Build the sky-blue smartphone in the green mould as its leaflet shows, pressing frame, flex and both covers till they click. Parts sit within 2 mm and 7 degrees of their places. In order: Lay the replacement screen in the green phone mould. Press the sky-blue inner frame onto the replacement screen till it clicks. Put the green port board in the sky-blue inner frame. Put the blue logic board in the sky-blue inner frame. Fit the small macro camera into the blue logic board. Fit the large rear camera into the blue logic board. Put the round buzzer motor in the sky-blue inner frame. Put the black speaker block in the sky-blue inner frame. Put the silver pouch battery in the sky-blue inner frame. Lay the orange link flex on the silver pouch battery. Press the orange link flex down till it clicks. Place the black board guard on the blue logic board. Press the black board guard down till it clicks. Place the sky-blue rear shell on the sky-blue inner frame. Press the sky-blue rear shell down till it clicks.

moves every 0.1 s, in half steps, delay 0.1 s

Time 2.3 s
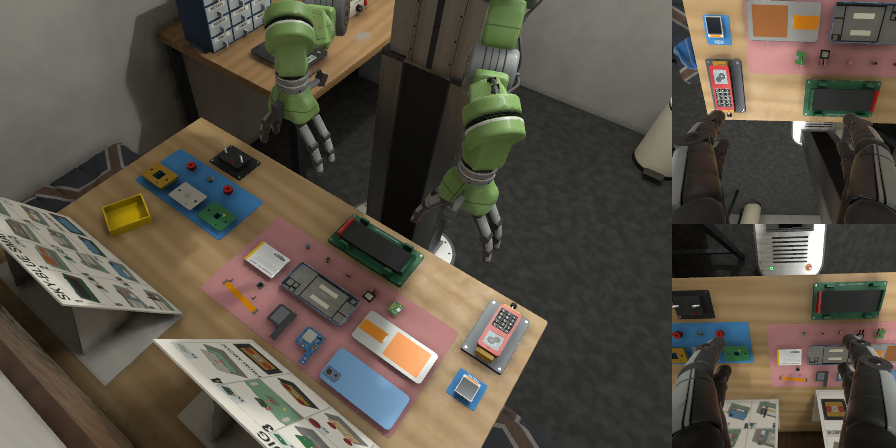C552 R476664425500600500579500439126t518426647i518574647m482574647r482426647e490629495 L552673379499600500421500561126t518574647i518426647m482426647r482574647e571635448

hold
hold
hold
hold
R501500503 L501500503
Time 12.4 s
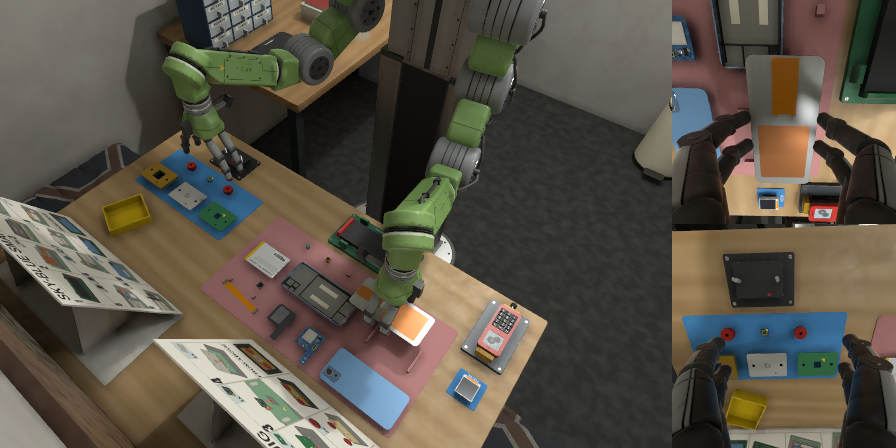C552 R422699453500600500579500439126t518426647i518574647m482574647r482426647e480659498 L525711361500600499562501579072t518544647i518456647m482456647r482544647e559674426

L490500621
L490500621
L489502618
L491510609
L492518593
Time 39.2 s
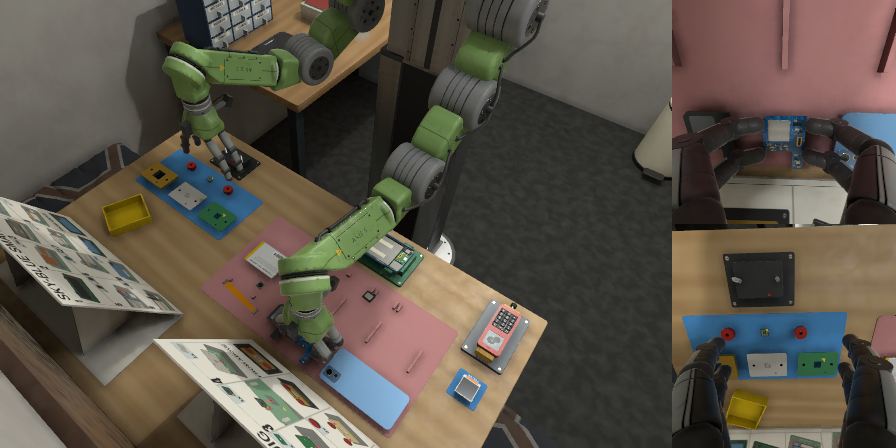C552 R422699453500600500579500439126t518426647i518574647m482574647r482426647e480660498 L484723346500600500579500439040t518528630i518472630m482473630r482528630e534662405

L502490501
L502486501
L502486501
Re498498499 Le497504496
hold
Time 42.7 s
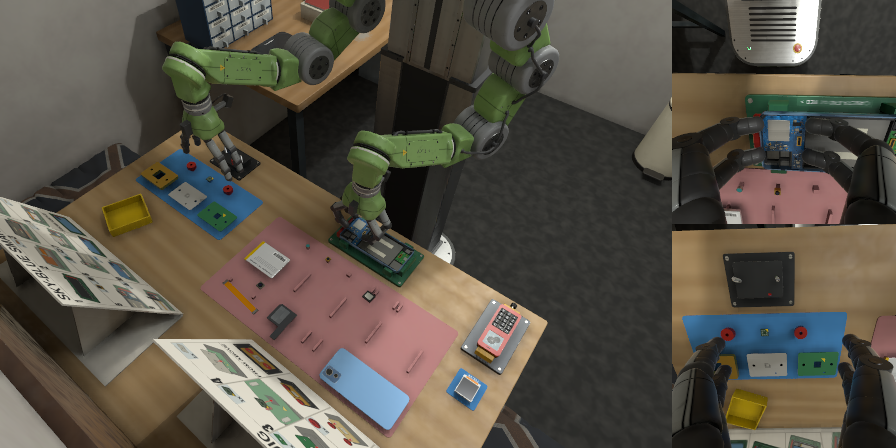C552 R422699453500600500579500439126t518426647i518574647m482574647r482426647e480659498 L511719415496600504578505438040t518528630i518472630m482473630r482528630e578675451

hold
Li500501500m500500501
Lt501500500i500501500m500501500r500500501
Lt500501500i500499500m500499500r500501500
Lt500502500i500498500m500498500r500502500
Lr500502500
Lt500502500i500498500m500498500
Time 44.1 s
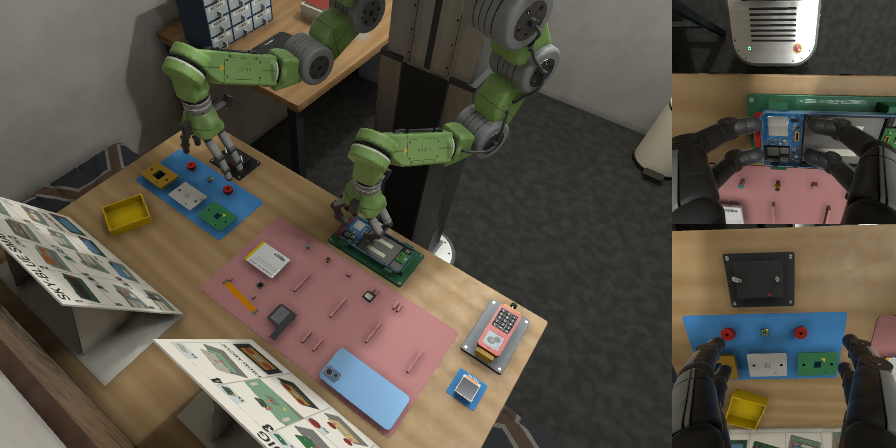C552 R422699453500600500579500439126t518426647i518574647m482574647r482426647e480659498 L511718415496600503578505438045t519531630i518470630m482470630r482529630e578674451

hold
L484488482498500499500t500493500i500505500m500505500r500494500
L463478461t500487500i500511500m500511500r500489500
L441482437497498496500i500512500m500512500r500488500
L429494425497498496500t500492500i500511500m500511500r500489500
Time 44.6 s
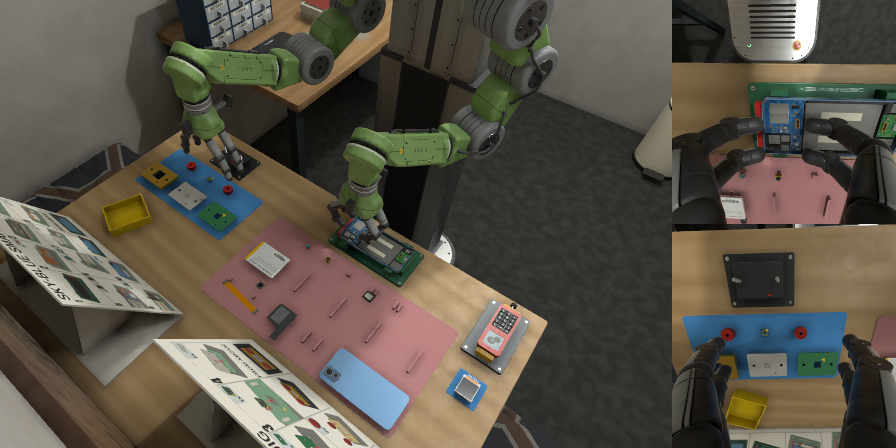C552 R422698453500600500579500439126t518426647i518574647m482574647r482426647e480659498 L508715412496600503578505438035t519525630i518474630m482474630r482526630e573674448

L428502422495500496500t500495500i500505500m500505500r500495500
L435508430t500499500m500501500
L454520448496498498500t500502498i500506497m500507497r500494497
L472530469t500502500i500502500m500502500r500498500
L490524489i500501500m500501500r500499500
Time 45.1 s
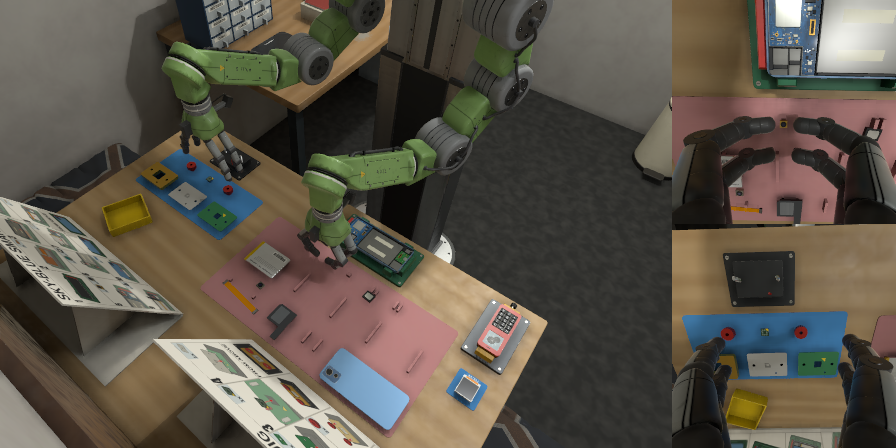C552 R422699453500600500579500439126t518426647i518574647m482574647r482426647e480659498 L492716395500600501578501438017t519516630i518483630m482484630r482516630e553672435

L499510497t500493498i500508497m500507497r500492497
Lt500498501i500499501m500499501r500501501
Lt500497499i500504499m500504499r500496499
Lt500501502i500496503m500496503r500504503
hold
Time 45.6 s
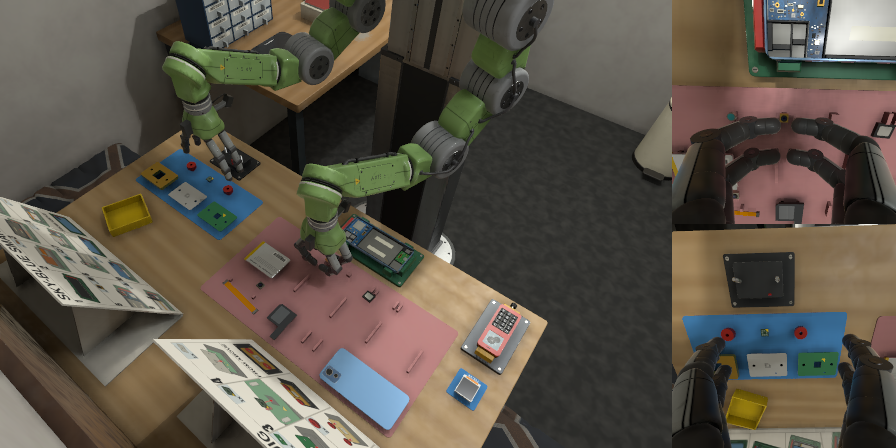C552 R422699453500600500579500439126t518426647i518574647m482574647r482426647e480659498 L490720392500600500579500439009t519514629i518489629m482489629r482511629e552673434

L502502501m500497501
L502510501500502500500i500498500m500498500r500502500
L500514500
L500514500
L502508501
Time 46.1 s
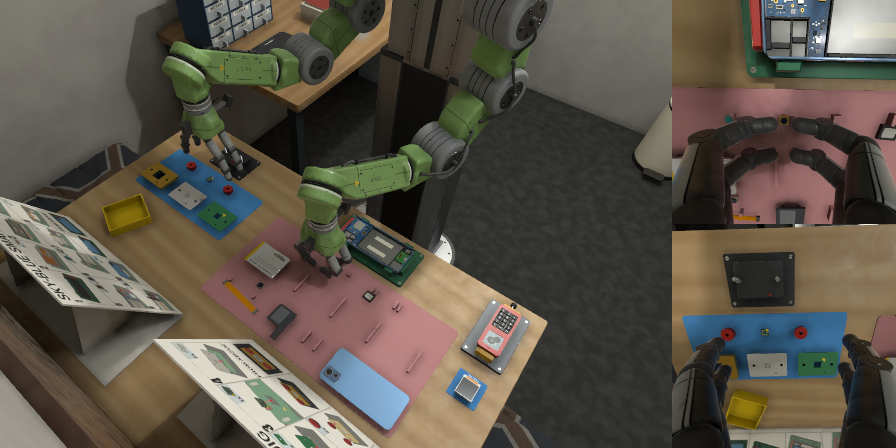C552 R422699453500600500579500439126t518426647i518574647m482574647r482426647e480659498 L490722392500600500578500438013t519515631i518486631m482486630r482514631e552674434

hold
L502500501
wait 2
Lt500494500i500505500m500505500r500495500
hold
Lt500495500i500505500m500505500
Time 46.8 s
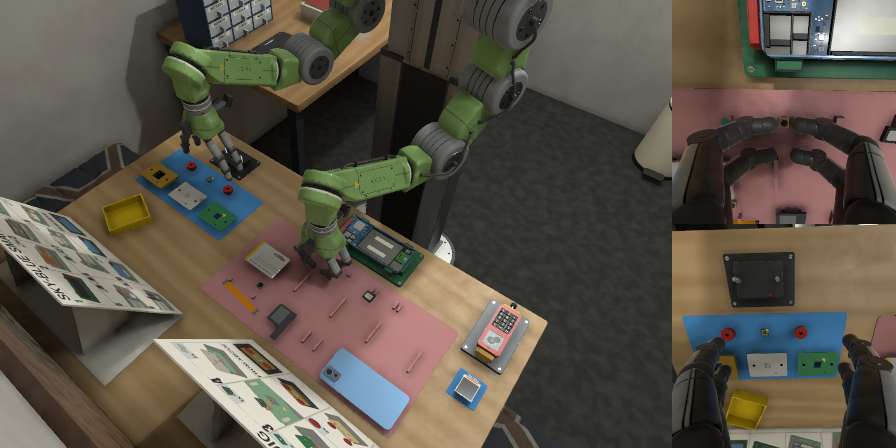C552 R422699453500600500579500439126t518426647i518574647m482574647r482426647e480659498 L490723392500600500578500438012t519514631i518486630m482486630r482514630e553674435

Lt500499500i500502500m500505500r500495500
Lt500501499i500500499m500505500r500495500
Lm500505500r500495500
Lt500499499i500503499m500501499r500499499
L502498501
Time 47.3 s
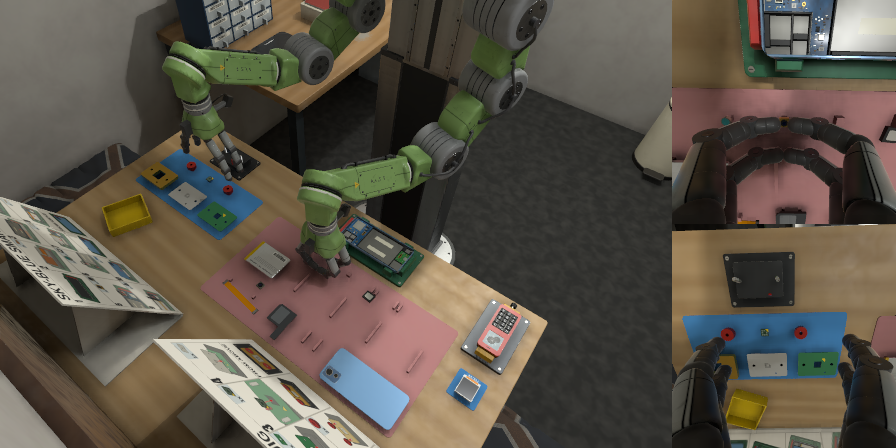C552 R422699453500600500579500439126t518426647i518574647m482574647r482426647e480659498 L490723392500600500578500438006t519511630i518489630m482493631r482507631e553674435

L502494501t500498500
L502492501m500501499
L502490501
L502488501
L502490501
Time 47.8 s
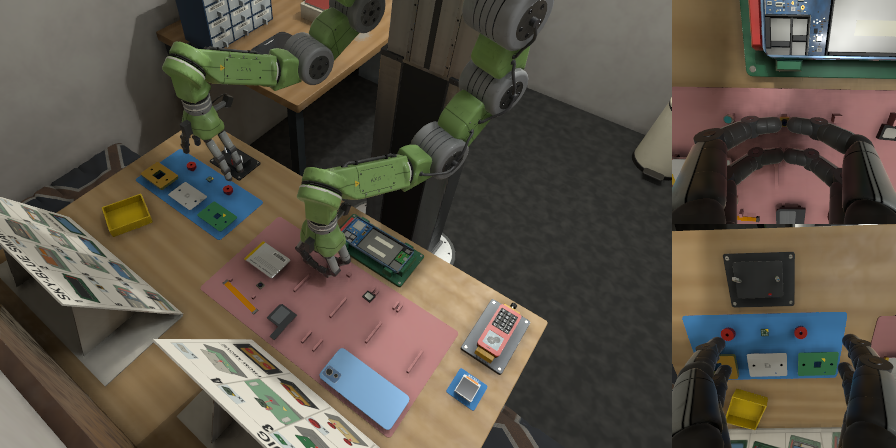C552 R422699453500600500579500439126t518426647i518574647m482574647r482426647e480659498 L490722392500600500578500438004t519510631i518490631m482493630r482507630e552674434

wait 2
L502498501
hold
L505490504
L512476512
L525468527e523500517
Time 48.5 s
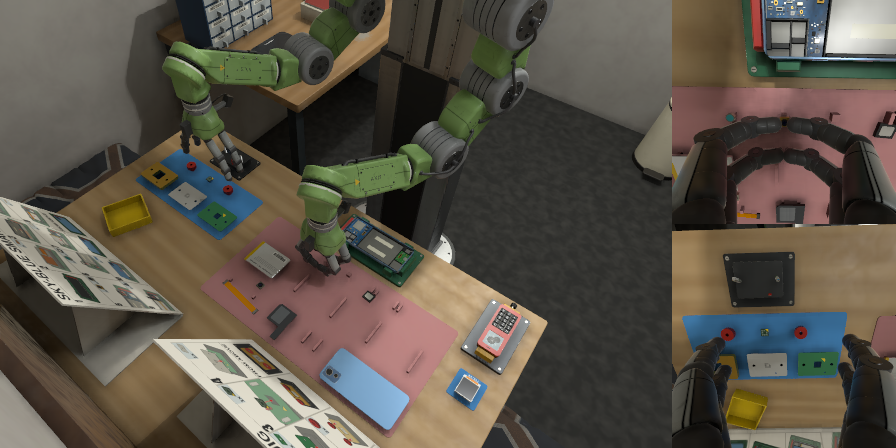C552 R422699453500600500579500439126t518426647i518574647m482574647r482426647e480659498 L490720392500600500578500438004t519510631i518490631m482493630r482507630e552673435

L544472543e539504529
L555482552500502500500
L556492555
L545506545
L530518530
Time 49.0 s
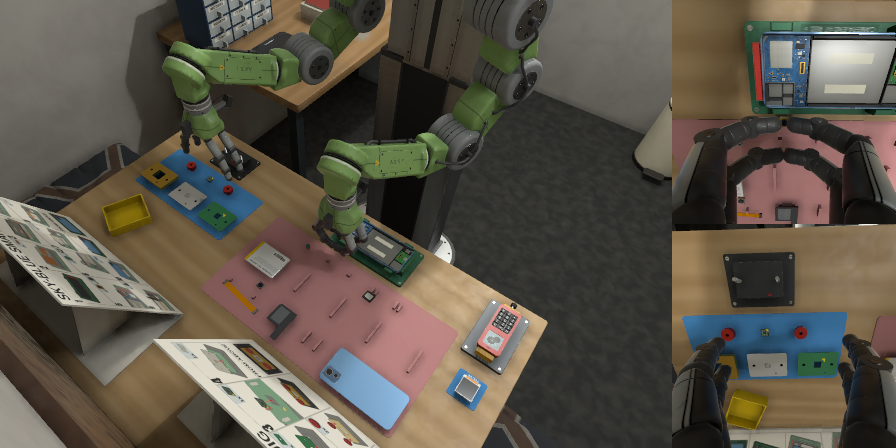C552 R422699453500600500579500439126t518426647i518574647m482574647r482426647e480659498 L500714402499600500578500437004t519510631i518490631m482493630r482507630e563674442

L516520514
hold
hold
hold
hold
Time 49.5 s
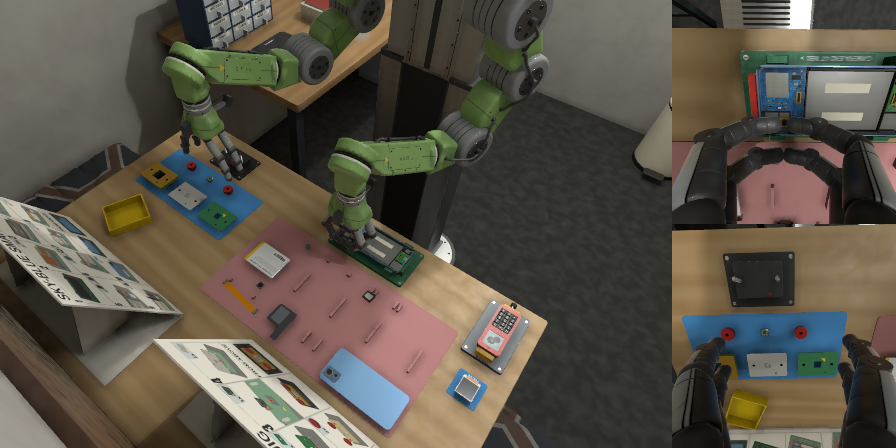C552 R422699453500600500579500439126t518426647i518574647m482574647r482426647e480659498 L504718406500600500578500437004t519510631i518490631m482493630r482507630e568675445

L502504501
L502510501
L502510501
L501508503
hold
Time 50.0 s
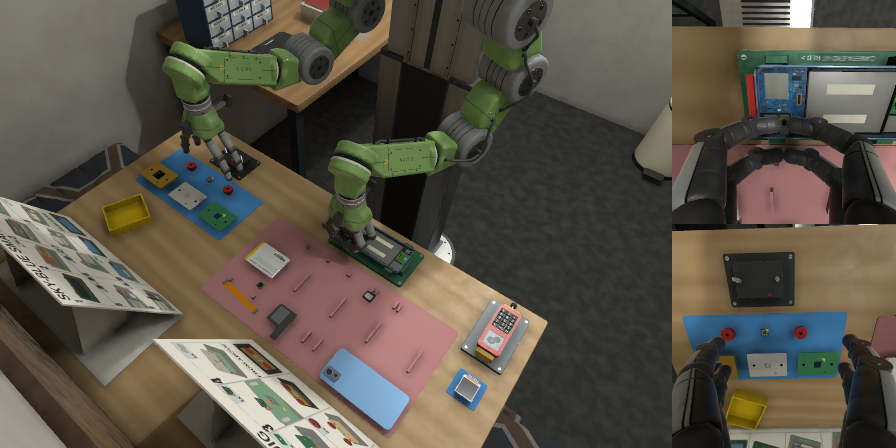C552 R422699453500600500579500439126t518426647i518574647m482574647r482426647e480659498 L504719406500600500578500437004t519510631i518490631m482493630r482507630e568675445

hold
hold
hold
Lt500500499i500501500m500501500
Lt500501500i500499500m500499500r500501500
Lt500502500i500498500m500498500r500502500
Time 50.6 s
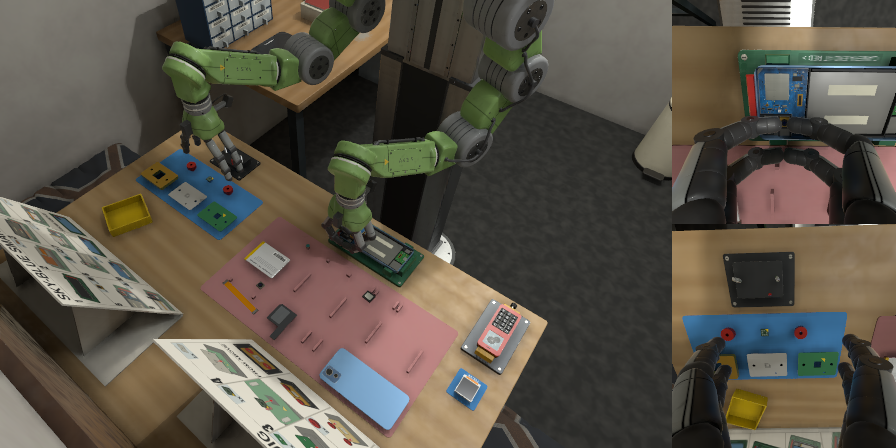C552 R422699453500600500579500439126t518426647i518574647m482574647r482426647e480659498 L504720406500600500578500437004t519510631i518490631m482493630r482507630e568675445

Lt500503500i500497500m500497500r500503500
Lm500495500r500505500
hold
hold
L502494501
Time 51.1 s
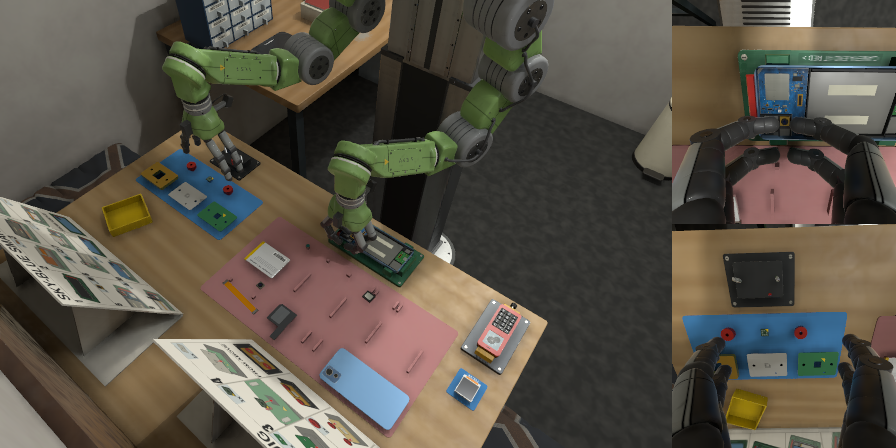C552 R422699453500600500579500439126t518426647i518574647m482574647r482426647e480659498 L504720406500600500578500437010t519513631i518487631m482488630r482512630e568675445

L502486501
L500484500
hold
hold
hold
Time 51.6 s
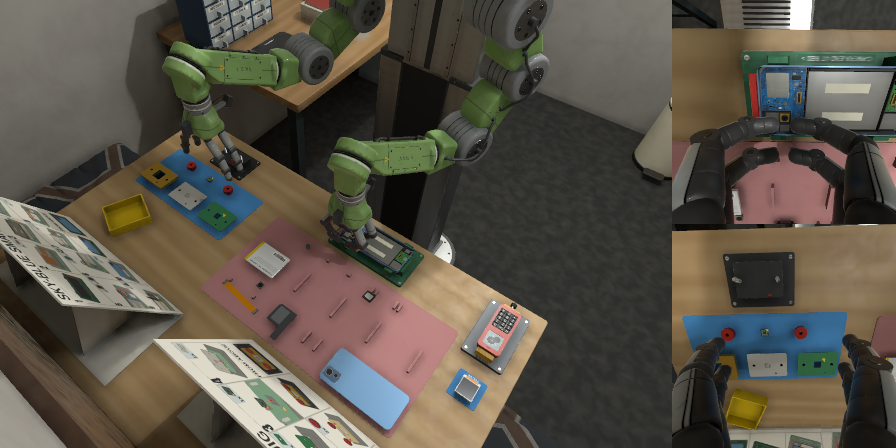C552 R422699453500600500579500439126t518426647i518574647m482574647r482426647e480659498 L504718406500600500578500437010t519513630i518487631m482487630r482513630e568675445

L486484491497502501500t500503500i500497499m500496500r500503500
L465472479495502502500
L441474466493502506500i500497500
L423488457492502507500
L415496451489504508500
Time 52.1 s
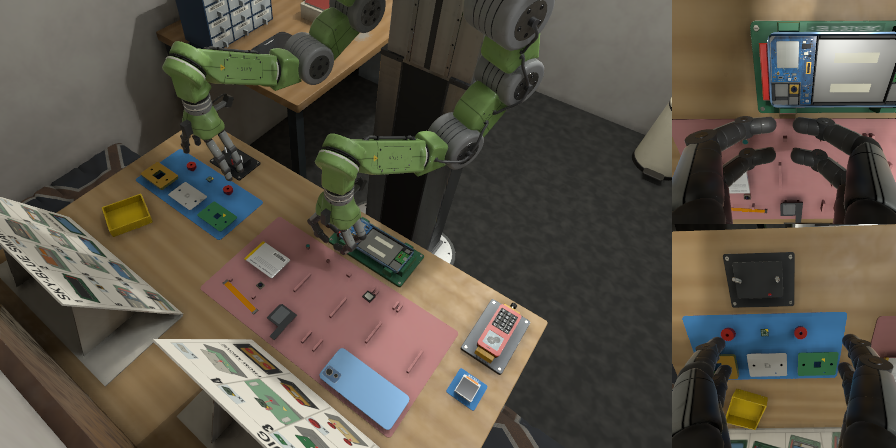C552 R422699453500600500579500439126t518426647i518574647m482574647r482426647e480659498 L495714401498600497577500436016t519516630i518484630m482484630r482516630e562673442

L413498450489504510500
L411498450488504512500
L411498450488504512500
L411498450488504512500
L413498450489504510500
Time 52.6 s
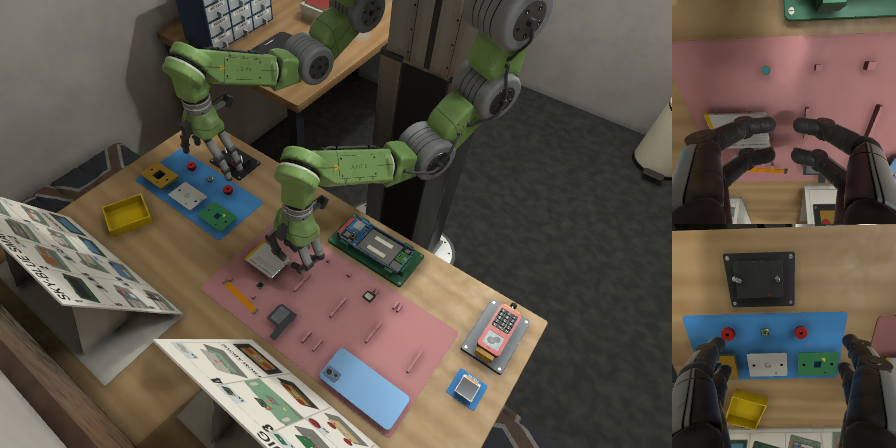C552 R422699453500600500579500439126t518426647i518574647m482574647r482426647e480659498 L472713388490599488575500434016t519516630i518484631m482483630r482516630e545672432

L420504454489504510500
L430512461490502511500
L453524474494502508500
L473528483495502506500
L490522493
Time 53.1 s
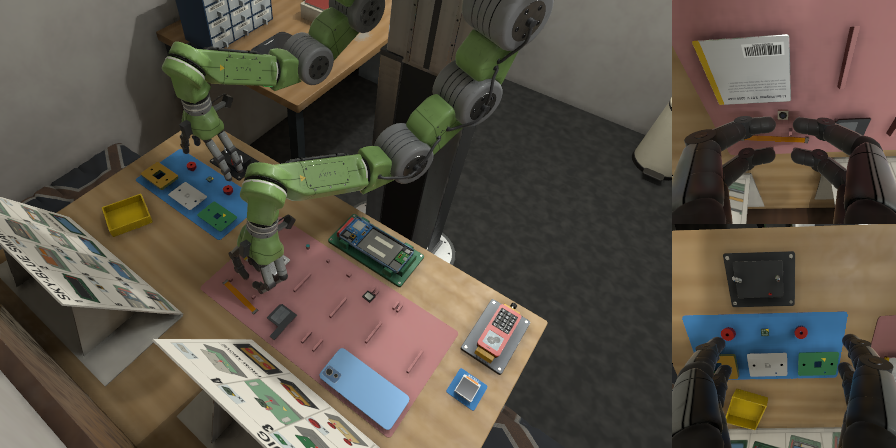C552 R422699453500600500579500439126t518426647i518574647m482574647r482426647e480659498 L454717378484597482573500432016t519516630i518484631m482483630r482516630e532668426

hold
hold
hold
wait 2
L503500499
hold
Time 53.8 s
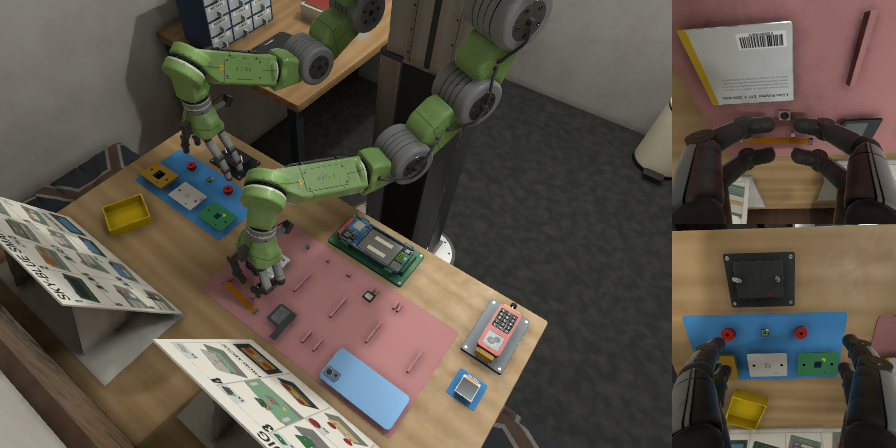C552 R422699453500600500579500439126t518426647i518574647m482574647r482426647e480659498 L453719377482597481573500432016t519516630i518484631m482483630r482516630e532668426

hold
hold
L501508498
L500516496
L498520495
L497518496
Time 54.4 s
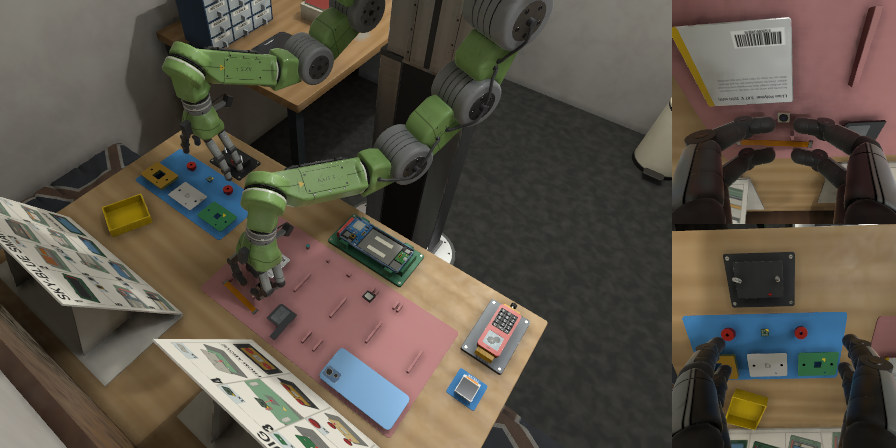C552 R422699453500600500579500439126t518426647i518574647m482574647r482426647e480659498 L453721376482597481573500432016t519516630i518484631m482483630r482516630e532669425

L499514497
L500508500
hold
hold
hold
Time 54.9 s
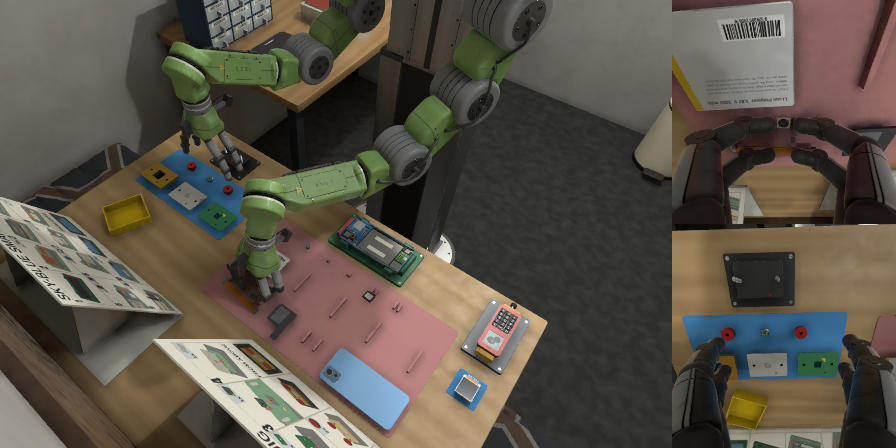C552 R422699453500600500579500439126t518426647i518574647m482574647r482426647e480659498 L452724376482597481573500432016t519516630i518484631m482483630r482516630e531669425

Lt500495500i500505500m500505500r500495500
hold
Li500505500
Lt500500499i500501499m500501499r500499499
Li500502498
Lt500499499m500501499r500499499
L503494499m500501500r500499500
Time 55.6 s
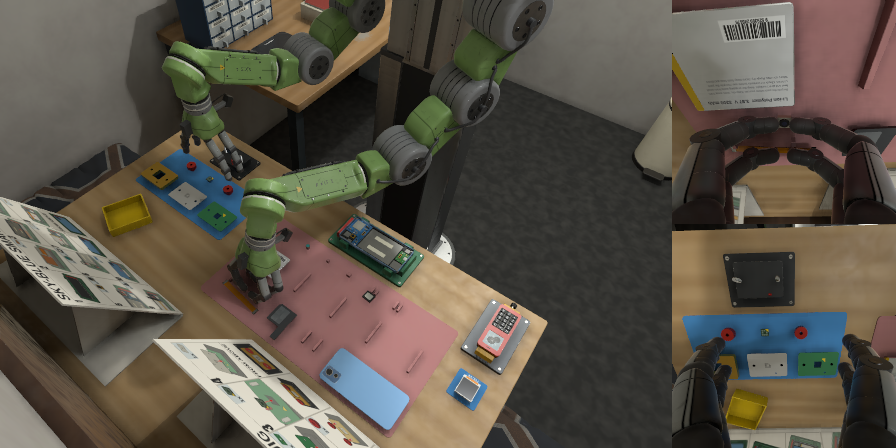C552 R422699453500600500579500439126t518426647i518574647m482574647r482426647e480659498 L452724376482597481573500432009t519512630i518487631m482488630r482511630e531669425

L502490501i500501500
L502484501
L502480501
L502480501i500502500
Lt500499500
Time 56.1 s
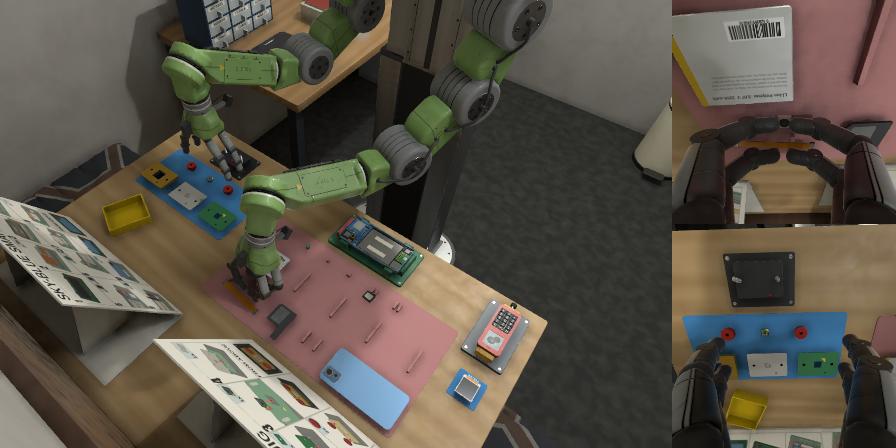C552 R422699453500600500579500439126t518426647i518574647m482574647r482426647e480659498 L452721376482597481573500432009t519512630i518488630m482489630r482511630e531668425

hold
Lt500498500i500502499
Lm500501500
L507490503
L517474510
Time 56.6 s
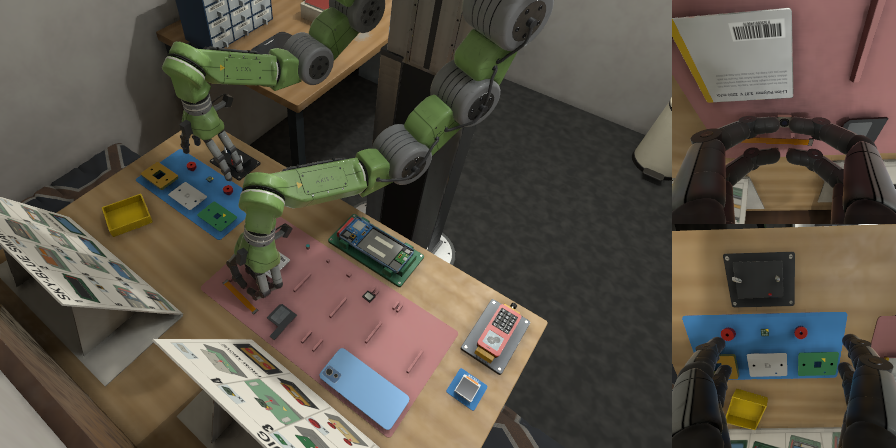C552 R422699453500600500579500439126t518426647i518574647m482574647r482426647e480659498 L452720376482597481573500432008t519512631i518488631m482489630r482510630e531668425

L537468524500498500500e527518517
L560476541500496500500e550528530
L581488553500496500500e567536540
L590494558500496500500
L596500560503494499500
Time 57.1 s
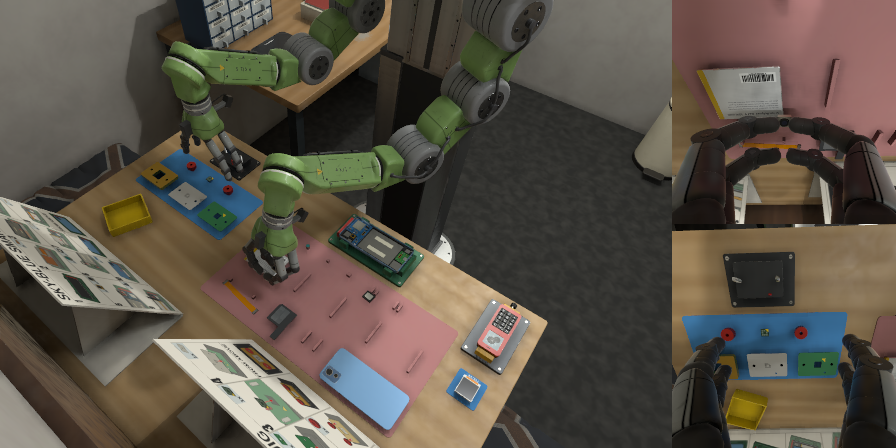C552 R422699453500600500579500439126t518426647i518574647m482574647r482426647e480659498 L463715383482596480574500433008t519512631i518488631m482490630r482510630e541673431

L595500562503494499500
L595502562
L594502564501496498500
L589502559501494498500
L581500553
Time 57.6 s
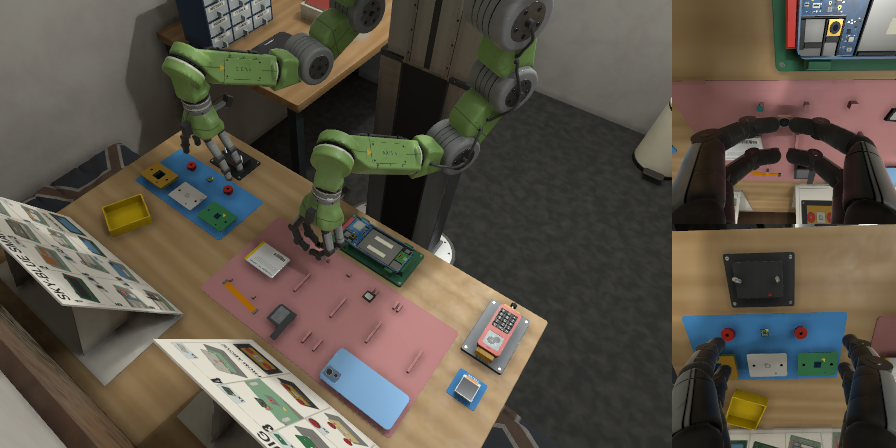C552 R422699453500600500579500439126t518426647i518574647m482574647r482426647e480659498 L484714397482596480577501436008t519512631i518488631m482490630r482510630e564678443

L565504541
L544510529500498500500
L525512516
L512508508
hold
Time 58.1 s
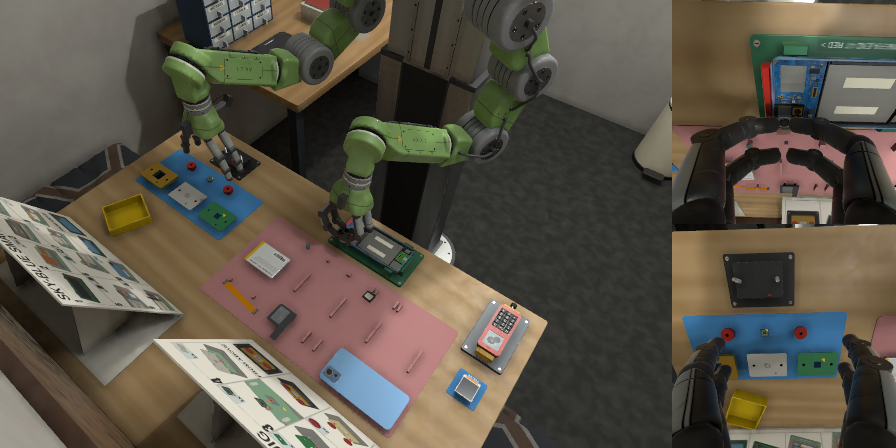C552 R422699453500600500579500439126t518426647i518574647m482574647r482426647e480659498 L501716408483596479579501438008t519512631i518488631m482490630r482510630e579678451

hold
L502498501
L502500501499498497500
L501504503497498496500
L501508503495498496500
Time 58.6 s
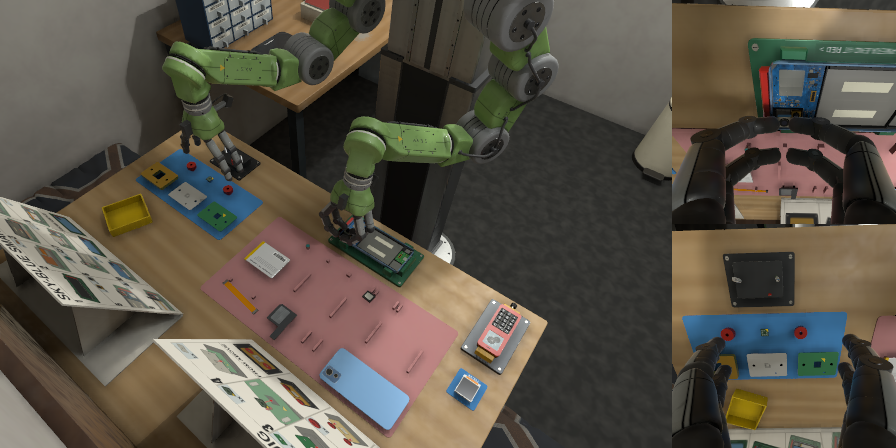C552 R422699453500600500579500439126t518426647i518574647m482574647r482426647e480659498 L501716408484596479579500439008t519512631i518488631m482490630r482510630e579678451

L501510503
hold
L502502501
hold
hold
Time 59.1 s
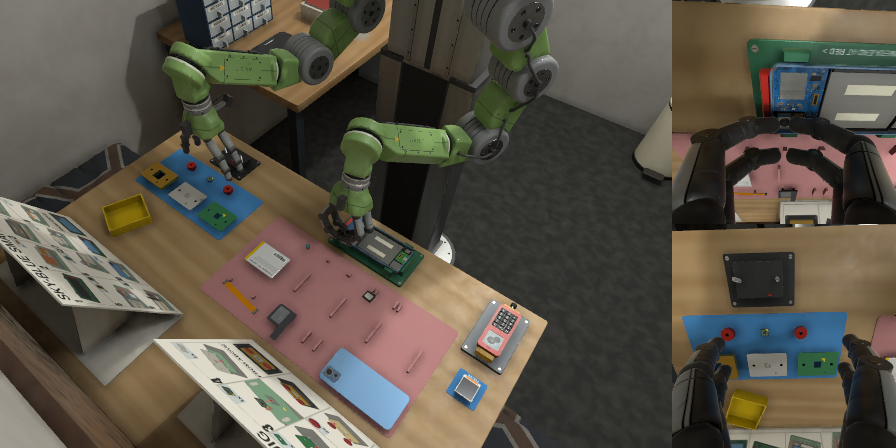C552 R422699453500600500579500439126t518426647i518574647m482574647r482426647e480659498 L501718408486596477580497439008t519512631i518488630m482490630r482510630e579678450

Lt500499499i500501500
Lt500501500i500501500
Li500499500m500499500r500501500
Lt500502500i500498500m500498500r500502500
Lt500503500i500497500m500497500r500503500
hold
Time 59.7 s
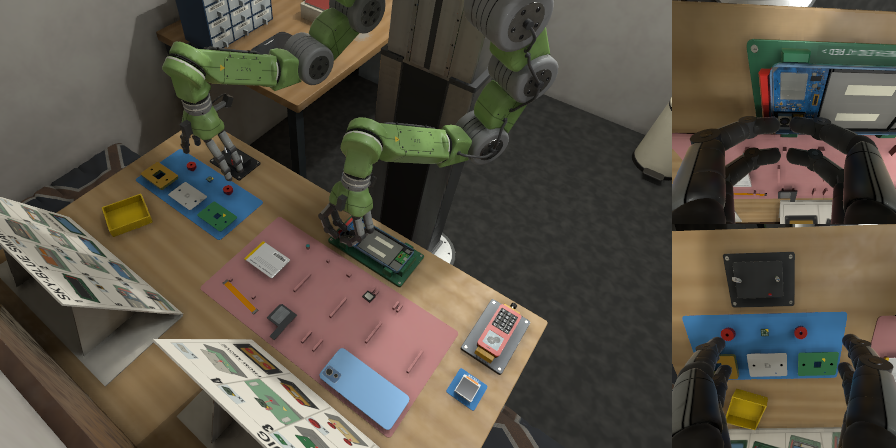C552 R422699453500600500579500439126t518426647i518574647m482574647r482426647e480659498 L501718408486596477580497439009t519513631i518488630m482489630r482511630e579678450

Li500497501
Li500497501
L502494501t500501501i500497501
L502486501
L500484500i500499501
Lt500500499i500501500m500499500r500501500
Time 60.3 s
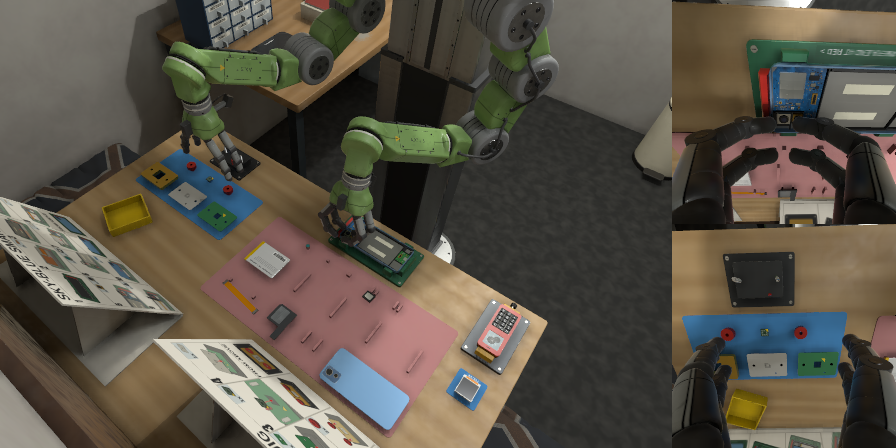C552 R422699453500600500579500439126t518426647i518574647m482574647r482426647e480659498 L501717408486596477579497439016t519516632i518484630m482487630r482513630e579678450

Lt500499499m500499501r500501501
hold
Lm500499501r500501501
L490496498503500499500t500499500i500501500
L468492492509500495500
L444490483516500490500
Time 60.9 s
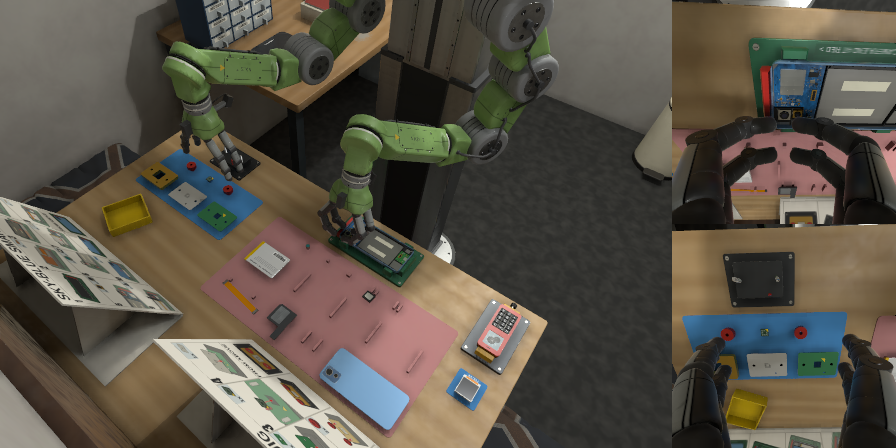C552 R422699453500600500579500439126t518426647i518574647m482574647r482426647e480659498 L501716408486596477579497439015t519515631i518485631m482486631r482514631e578678450

L425494476522500486500
L418500473522500486500
L425508476522502486500
L444516483518502491500
L466524488511500494500
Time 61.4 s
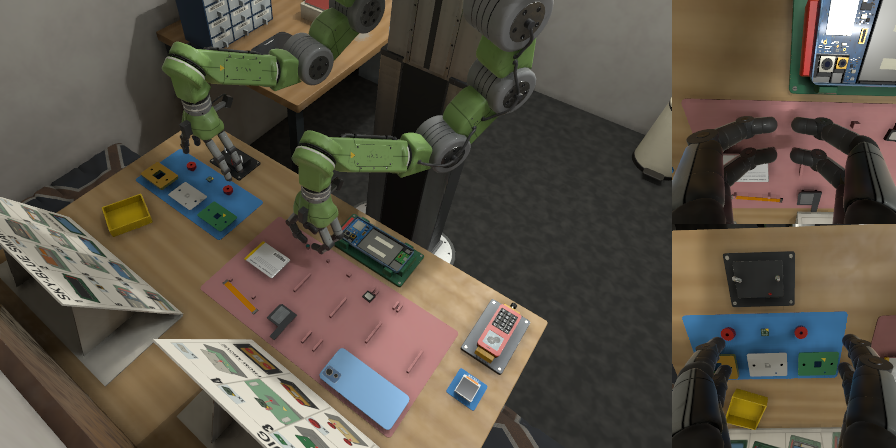C552 R422699453500600500579500439126t518426647i518574647m482574647r482426647e480659498 L485715403496600493579499439013t519514631i518485630m482485631r482515631e552673438

L485524495
L496512500
hold
hold
L502500501
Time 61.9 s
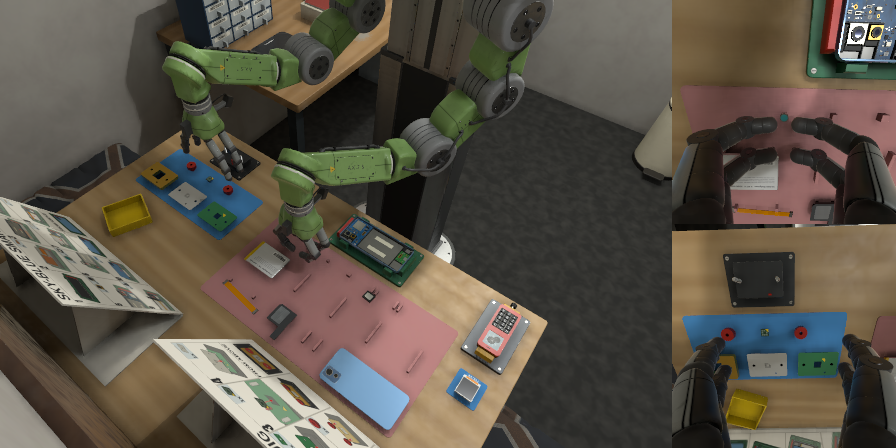C552 R422699453500600500579500439126t518426647i518574647m482574647r482426647e480659498 L478720401500600500579500439013t519514631i518485630m482485631r482515631e546672435

L502504501
L502510501
L502514501
L502514501
Re498498499 L502510501e498510499
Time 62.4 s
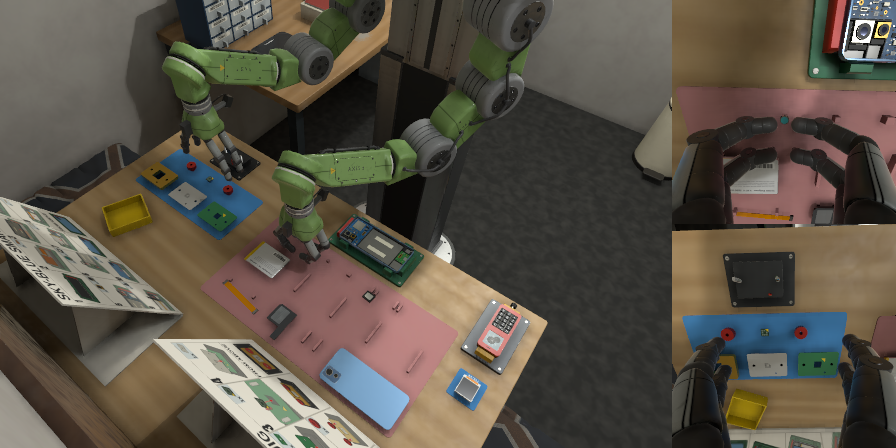C552 R422699453500600500579500439126t518426647i518574647m482574647r482426647e480659498 L478721401500600500579500439013t519514631i518485630m482485631r482515631e546673435

hold
hold
hold
hold
Lt500495500i500505500m500505500r500495500
hold
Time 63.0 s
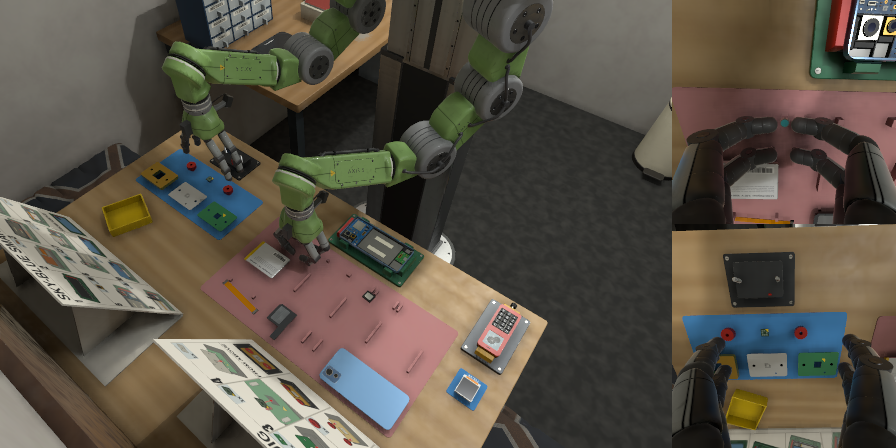C552 R422699453500600500579500439126t518426647i518574647m482574647r482426647e480659498 L478723401500600500579500439013t519514631i518485630m482485631r482515631e546674435

Li500505500m500505500r500495500
Lt500496500i500505500m500505500r500495500
Lt500501500i500500499m500505500r500495500
Lm500505500r500495500
Lt500499498i500503498m500501499r500499499
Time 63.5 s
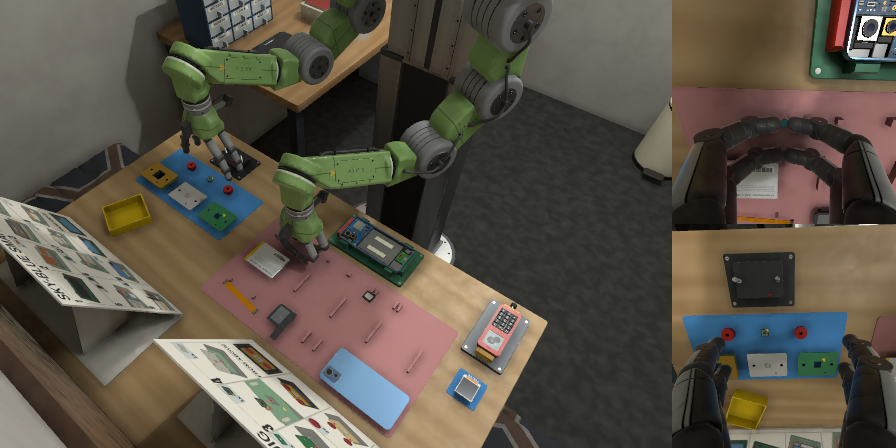C552 R422699453500600500579500439126t518426647i518574647m482574647r482426647e480659498 L478723401500600500579500439005t519510631i518489631m482493631r482507631e546674435

L503498499
L502494501t500498499i500504499m500501498r500499498
L502494501
L502490501
L502488501i500503499
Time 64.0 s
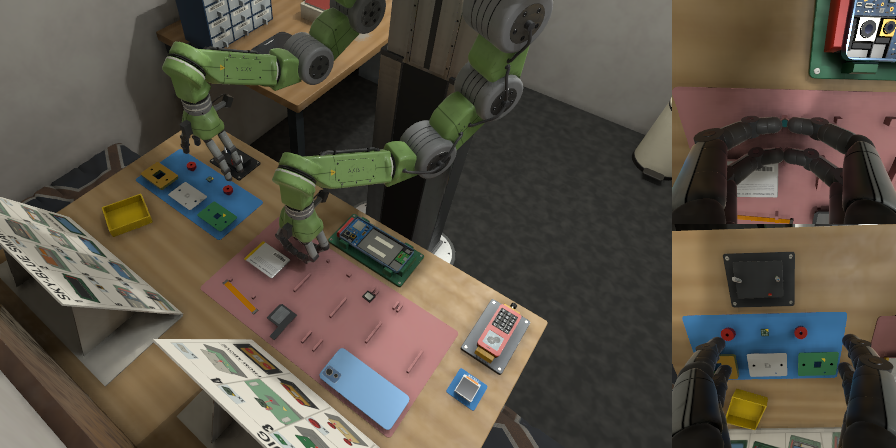C552 R422699453500600500579500439126t518426647i518574647m482574647r482426647e480659498 L478723401500600500579500439005t519510631i518490631m482493630r482507630e546674435

L502488501
hold
hold
hold
L512482499
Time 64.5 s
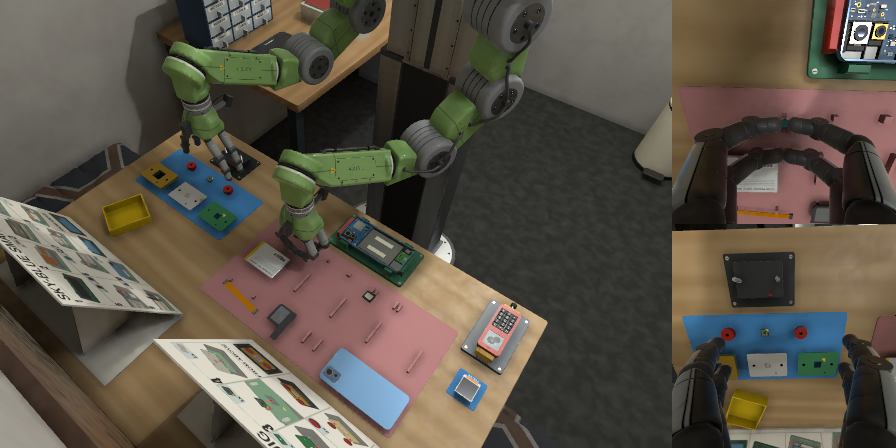C552 R422699453500600500579500439126t518426647i518574647m482574647r482426647e480659498 L478721401500600500579500439004t519511631i518490631m482493630r482507630e546673435

L528466497
L557466496
L584476495
L605488494
L610496492
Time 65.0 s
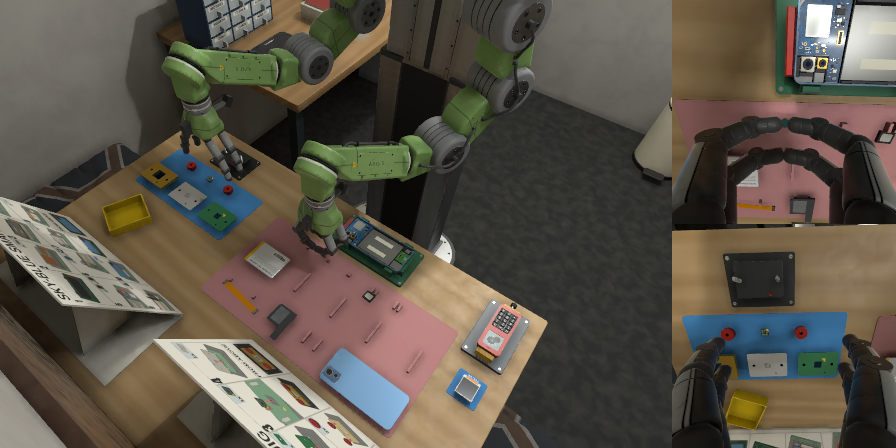C552 R422699453500600500579500439126t518426647i518574647m482574647r482426647e480659498 L491715400499600500579500439004t519511631i518490631m482493630r482507630e554673437

L614500492
L612500491
L612502491
L612502492
L603502493
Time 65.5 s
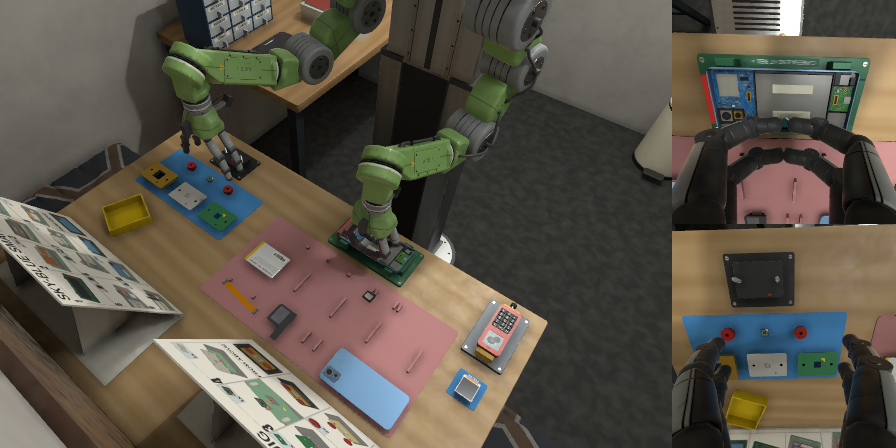C552 R422699453500600500579500439126t518426647i518574647m482574647r482426647e480659498 L519714398499600500579501439004t519511631i518490631m482493630r482507630e571674448

L588504495
L562512496
L538518498
L516514499
hold
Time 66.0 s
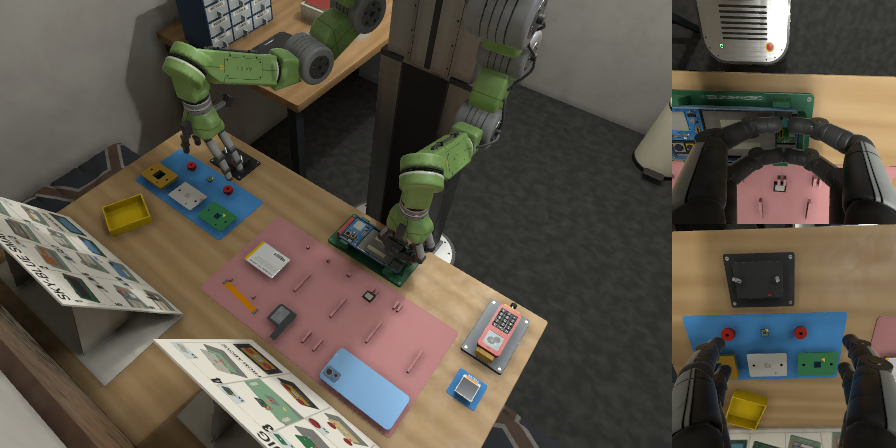C552 R422699453500600500579500439126t518426647i518574647m482574647r482426647e480659498 L535717397499600500579500439004t519511631i518490631m482493630r482507630e578675457

hold
L502500501
hold
L502504501
L502508501
L502510501
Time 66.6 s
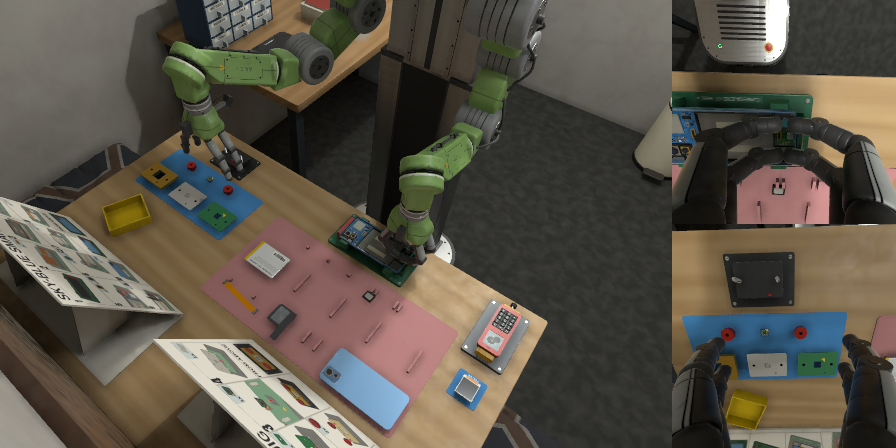C552 R422699453500600500579500439126t518426647i518574647m482574647r482426647e480659498 L536718396500600500579500439004t519511631i518490631m482493630r482507630e578675458

L502508501
hold
hold
hold
Lt500499500i500502499r500499500
Lt500499500i500501500m500501500r500499500
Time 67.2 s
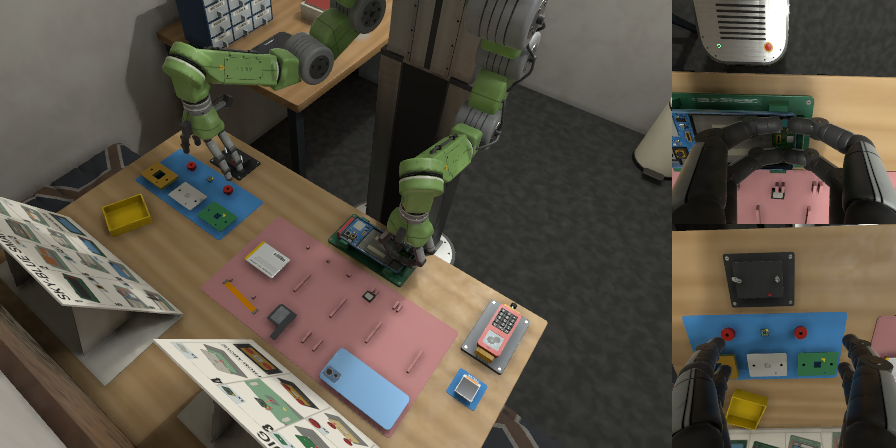C552 R422699453500600500579500439126t518426647i518574647m482574647r482426647e480659498 L536719396500600500579500439004t519510631i518490631m482493630r482507630e578676458

Lt500501500i500499500m500499500r500501500
Lt500502500i500498500m500498500r500502500
Lt500503500i500497500m500497500r500503500
Lt500503500i500497500m500497500r500503500
Lt500503500
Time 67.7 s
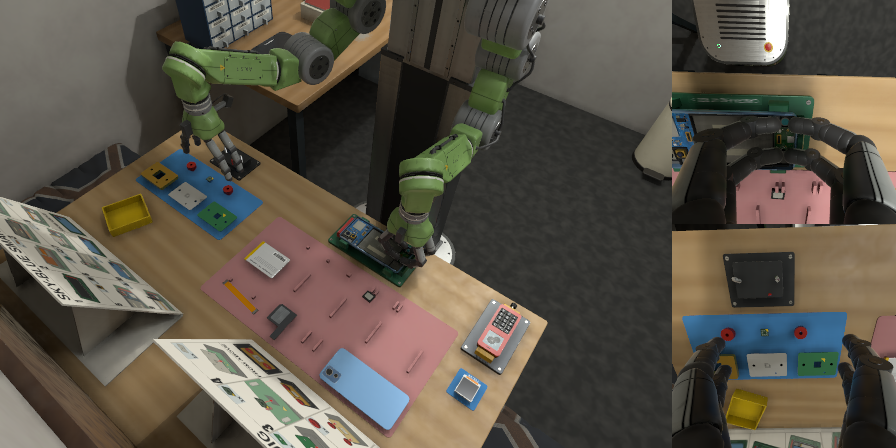C552 R422699453500600500579500439126t518426647i518574647m482574647r482426647e480659498 L536719396500600500579500439007t519512630i518489631m482491630r482509630e578676458

Lt500503500
L502496501
L502486501
L502484501t500499501m500498500r500502500
Lt500498500
